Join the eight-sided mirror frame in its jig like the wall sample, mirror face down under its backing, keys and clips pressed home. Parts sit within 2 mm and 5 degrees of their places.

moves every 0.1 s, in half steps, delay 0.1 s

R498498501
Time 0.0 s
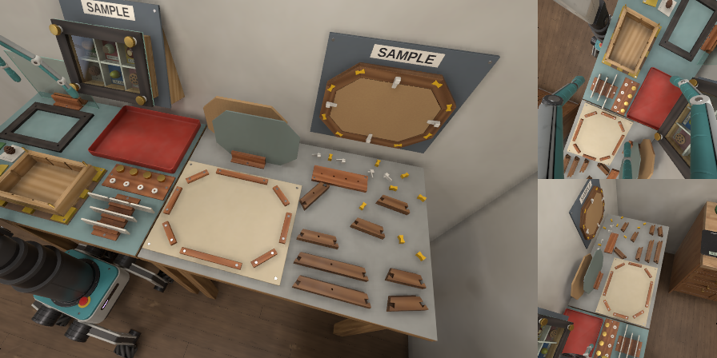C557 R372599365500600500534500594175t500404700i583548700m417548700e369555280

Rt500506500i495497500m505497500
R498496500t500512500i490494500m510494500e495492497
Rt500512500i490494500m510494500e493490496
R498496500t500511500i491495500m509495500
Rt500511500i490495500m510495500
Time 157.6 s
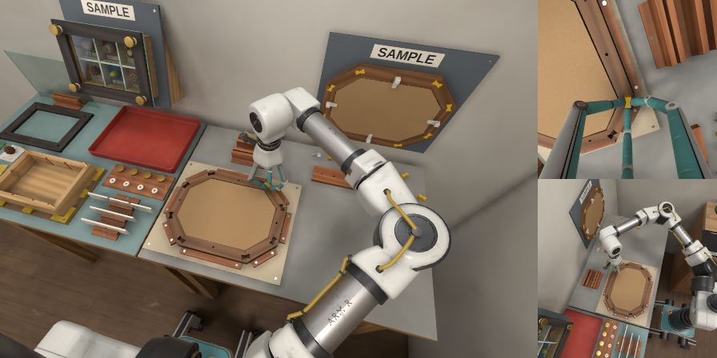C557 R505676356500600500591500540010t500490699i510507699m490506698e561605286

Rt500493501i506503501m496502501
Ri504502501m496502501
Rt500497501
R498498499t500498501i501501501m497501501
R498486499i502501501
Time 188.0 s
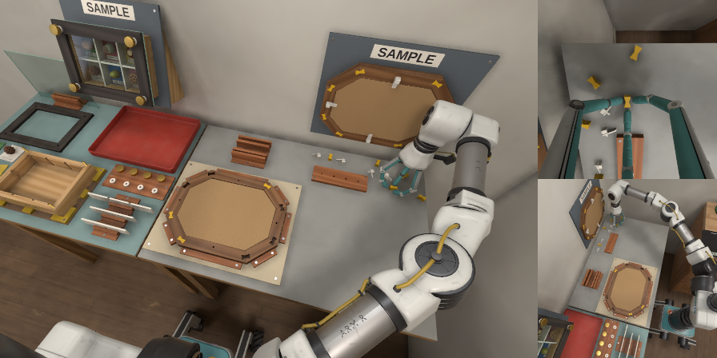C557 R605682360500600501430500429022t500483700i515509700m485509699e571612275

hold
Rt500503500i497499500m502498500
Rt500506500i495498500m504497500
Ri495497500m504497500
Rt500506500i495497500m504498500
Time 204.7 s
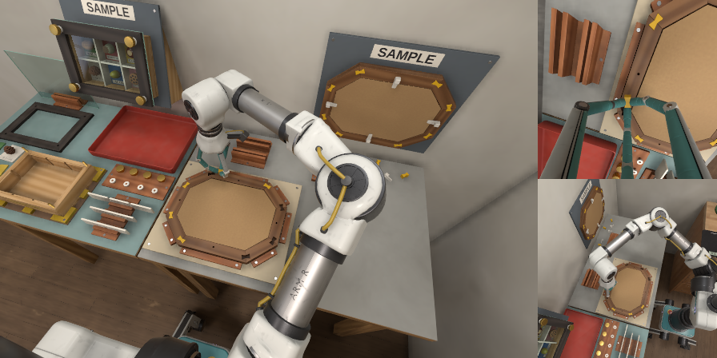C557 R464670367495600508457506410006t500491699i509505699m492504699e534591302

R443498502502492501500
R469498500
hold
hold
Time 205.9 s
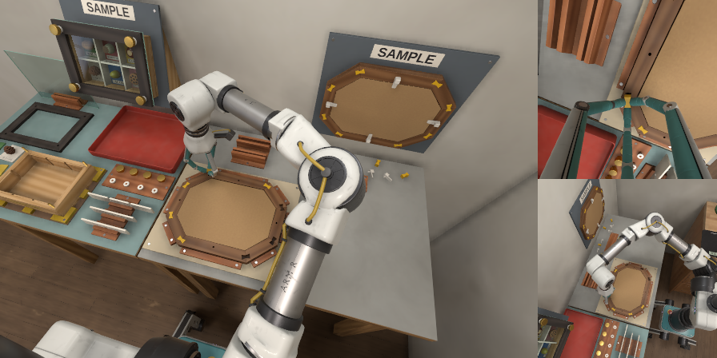C557 R457673369494599509462506408006t500491699i509505699m492504699e530593306

R498506499
R498508499
R498510499
R497510497
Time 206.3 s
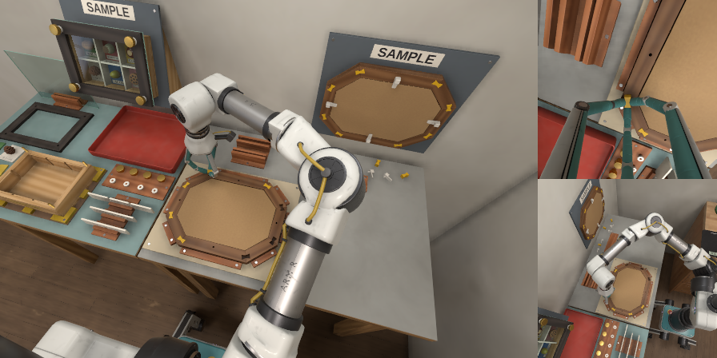C557 R457674369494599509462506408006t500491699i509505699m492504699e530594306

hold
Rt500508497i488492495
Rt500509497i487492494m511493495
Rt500510496i485491493m513492494
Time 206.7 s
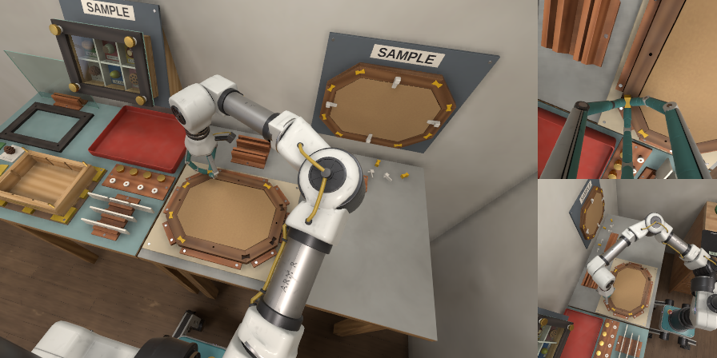C557 R457675369494599509462506408006t500491699i509505699m492504699e530594306

Rt500511496i485490493m514491494
Rm514492494
hold
R498496499
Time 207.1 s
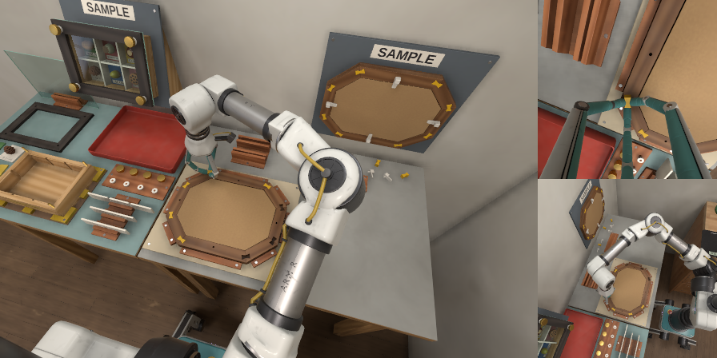C557 R457675369494599509462506408005t500492699i509505699m493504699e530594306

R498492499
R496490499
Rt500509497i487492494m511493495
R494494498t500507498i490493496m509494497
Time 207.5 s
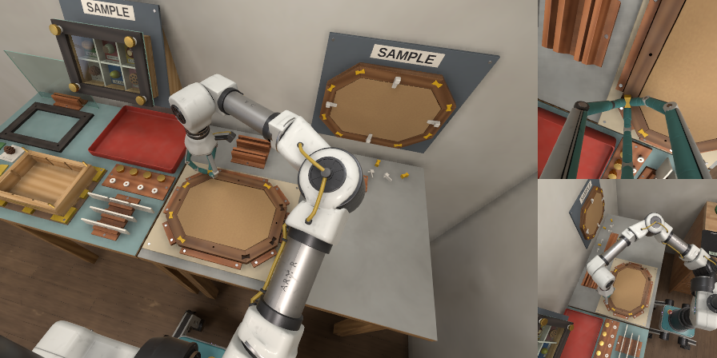C557 R457674369494599509462506408005t500491699i509505699m493504699e530594306

R497500497
R498506499
R498508499
R498506499
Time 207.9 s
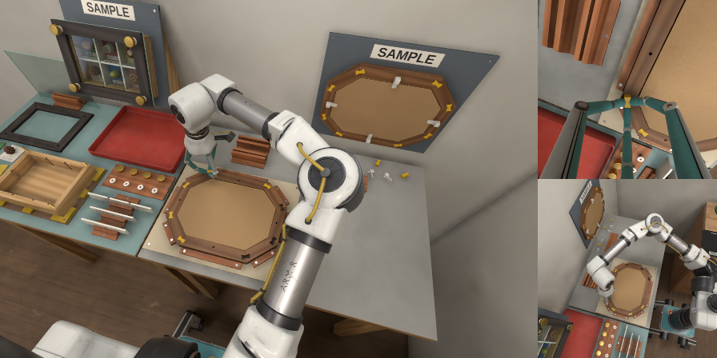C557 R457675369494599509462506408006t500491699i509505699m492504700e530594306

hold
Rt500509497i488492495m511494495
Rt500510497i486491494m513493495
Rt500511496i485490493m514492494
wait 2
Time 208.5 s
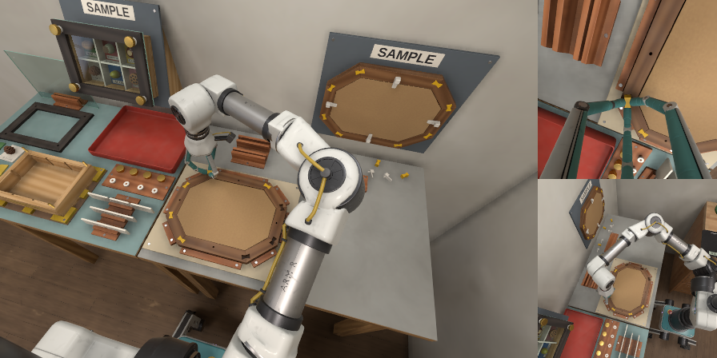C557 R457675369494599509462506408005t500491699i509505699m493504699e530594307

R498498499
R498494499
R498494496
R498496496t500509497i487492494m511493495
R498498496t500507498i489493495m509494496
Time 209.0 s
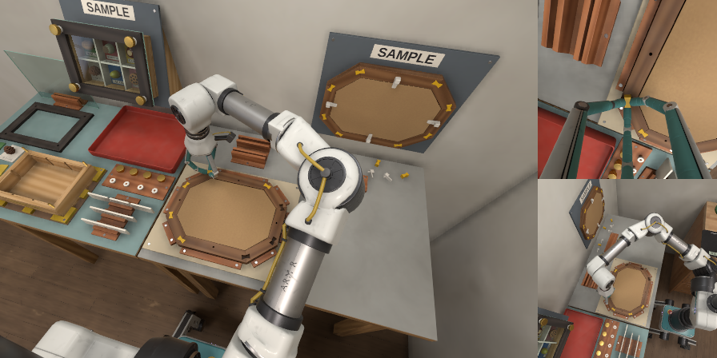C557 R457675369494599509462506408005t500491699i509505699m493504699e530594306

R500500500
R497500503
R496500505
R494500500
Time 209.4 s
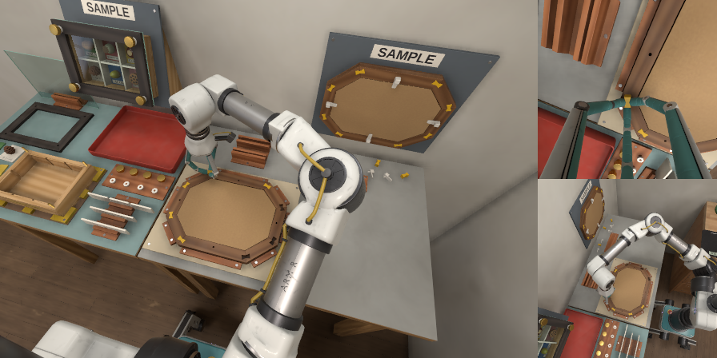C557 R457675369494599509462506408006t500491699i509505699m492504699e530594306

R494500498
R497500495
R498500493
R498500496
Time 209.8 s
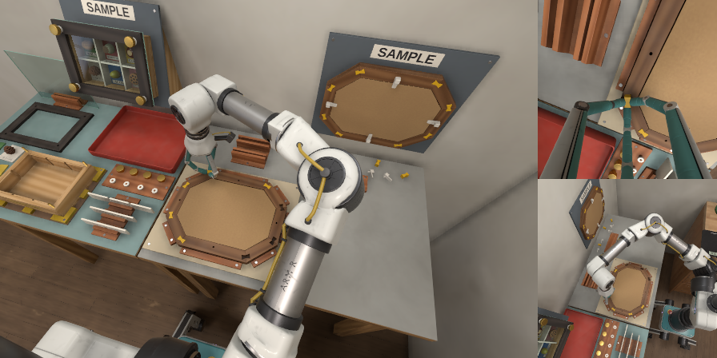C557 R457675369494599509462506408006t500491699i509505699m492504699e530594307

R498502499
hold
hold
R497500500
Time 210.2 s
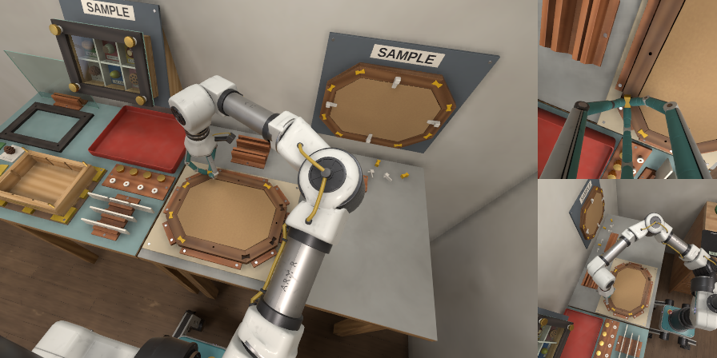C557 R457675369494599509462506408006t500491699i509505699m492504699e530594307

hold
Rt500509497i489492496m510495496
Rt501510497i488491495m512494495
Rt500508497i490493496m509495496
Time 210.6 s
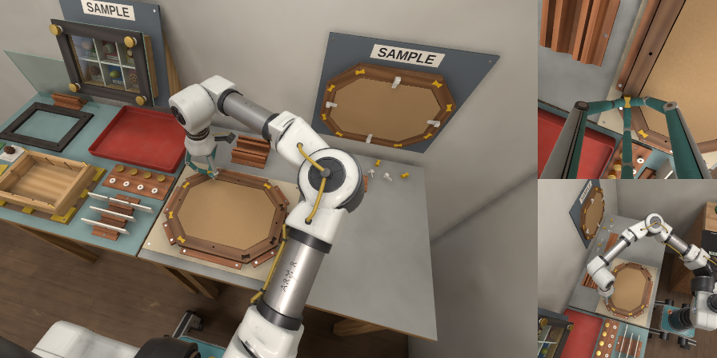C557 R457675369494599509462506408006t500491699i509505699m492504699e530595307

Rt500502499i497498499m503498499
Rt500499500i501500500m499500500
Rt500498500i501501500
Rt500498500i502501500m498501500
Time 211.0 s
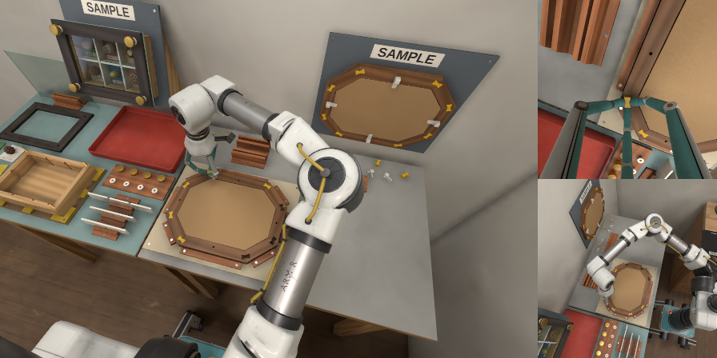C557 R457675369494599509462506408007t500490699i509505699m492504700e530595307

Rt500498500i503501500m498501500
Rt500495500i506504501m494503500
Rt500495500i507505501m495503500
Ri508505502m496503500
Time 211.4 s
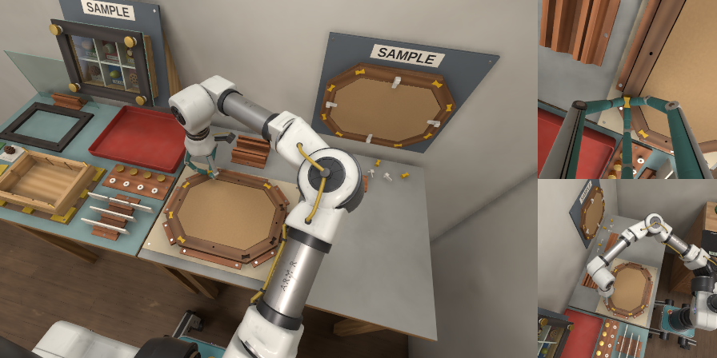C557 R457676369494599509462506408013t500487700i511506698m489506699e530595307

Ri508505502
R498496499i508505502
R501486498i508505502e500492497
R507474498500504500500i507504502
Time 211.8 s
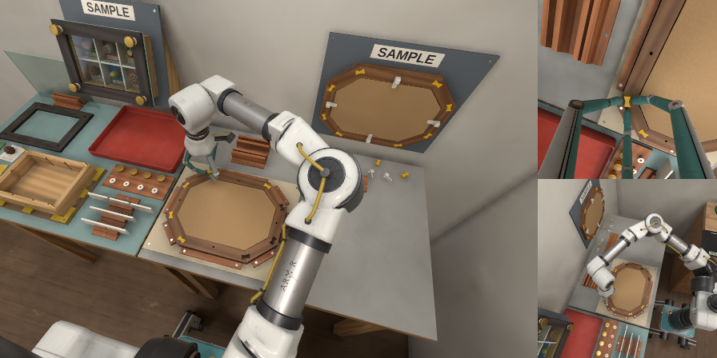C557 R457675369494599509462506408022t500483700i516509699m485508700e530595307

R525464495500514500500
R552462494499528502500i496498500
R589472492499546502500i494497499
R620484492499562504500i494497499
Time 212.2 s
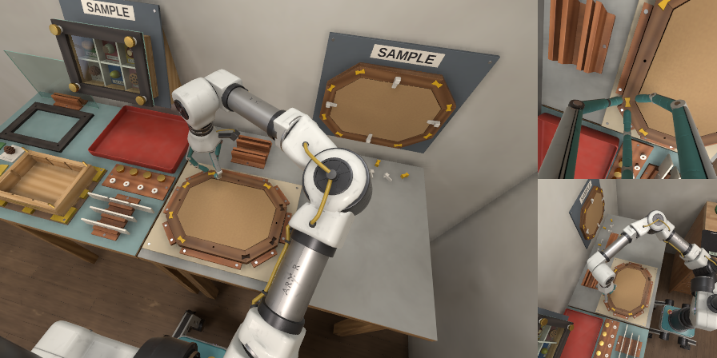C557 R462671369494599509454505411025t500483700i519511700m485508700e532592304

R642492490499574504500
R657496489499582504500i499499500e588502431
R662498489499584504500e584502427
R664498487500586506500e580502421
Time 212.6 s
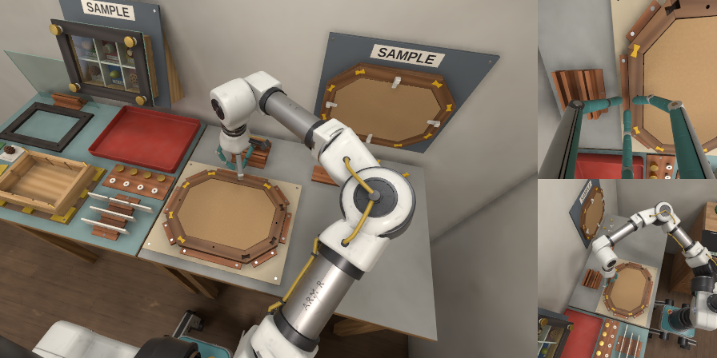C557 R485669368496599510423503437022t500483700i515509699m485508700e545591294

R664496487500586506500
R665496486500586506500
R666498487500586506500
R665500488500586506500
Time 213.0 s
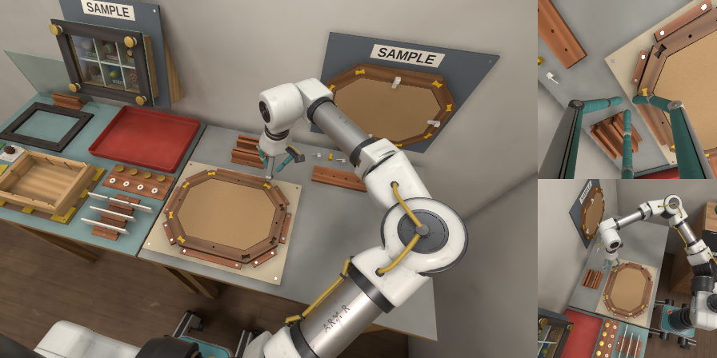C557 R512669366497599512402500479022t500483700i515509699m485508700e558591281

R665498488502586507500e556532437
R665498488502586507500e552538442
R666498487502586507500
R666498487503586508500
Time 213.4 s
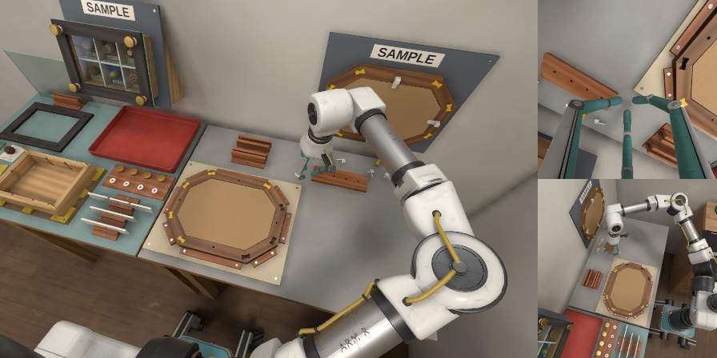C557 R539669364499599514404495526022t500483700i515509699m485508700e567595270

R665496488503586508500e538546459
R665496486503586508500e532542462
R665498486503586508500
R666498487505586510500
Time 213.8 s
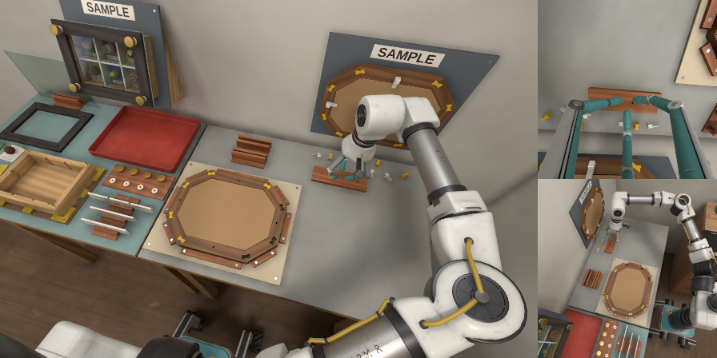C557 R565669363501599516427490567022t500483700i515509699m485509700e573602263

R664498487505586510500
R665498488505586510500
R662498489505584510500
R657496489505582510500
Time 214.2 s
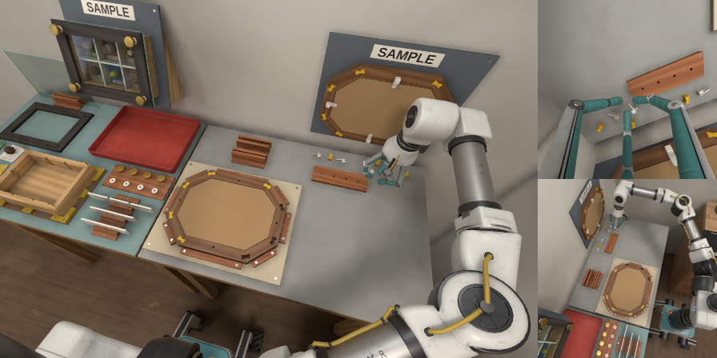C557 R592669361502598517466485593022t500483700i515509699m485509700e576605260

R638498499506570508500
R613500515506558505500
R583512539505538504500
R557526556503524500500
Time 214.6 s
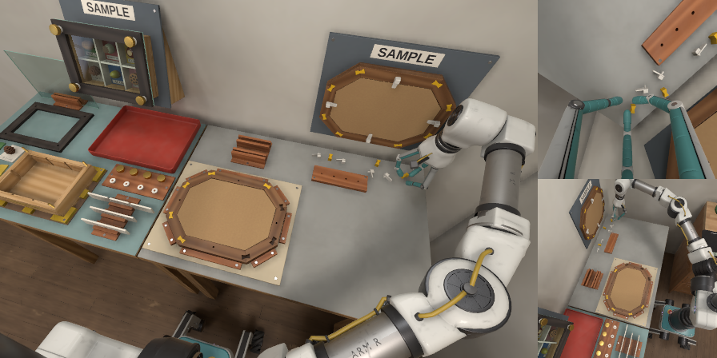C557 R615670362504598519504481598022t500483700i515509699m485509700e575608265

R533534557
R515534547
R505522525501502498500
hold
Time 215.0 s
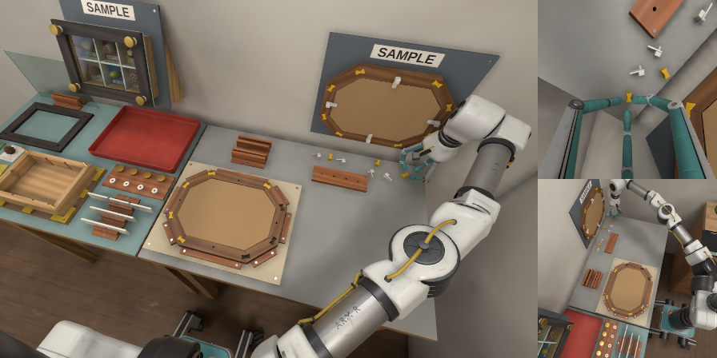C557 R621675370505598519511481598022t500483700i515509699m485509700e568614280

hold
hold
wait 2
R493510496
R491522498
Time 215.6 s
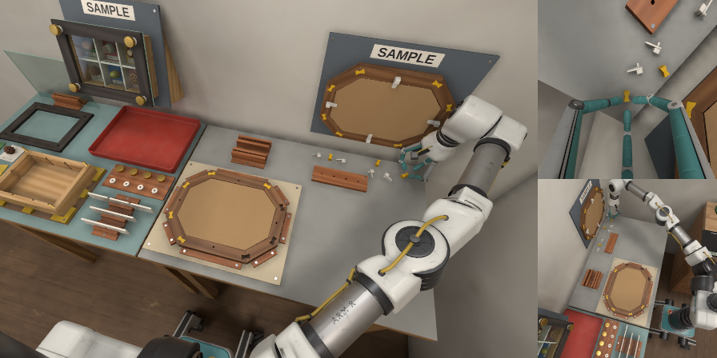C557 R621676372505598519511480597022t500483700i515509699m485509700e567616283

R491530498
R491528498
R493518496
hold
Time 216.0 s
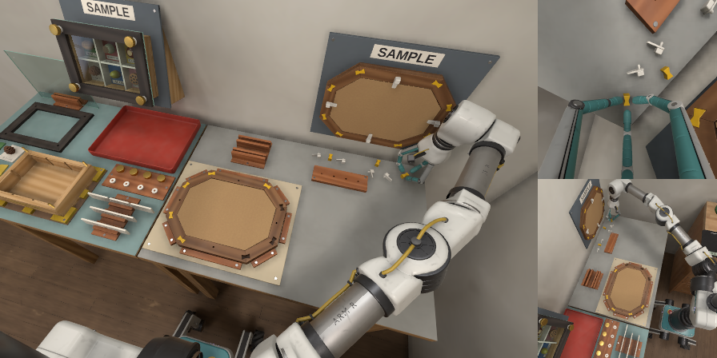C557 R621680372505598519511481597022t500483700i515509699m485509700e568617282

hold
hold
hold
Rt500505500i496497500m504498500
hold
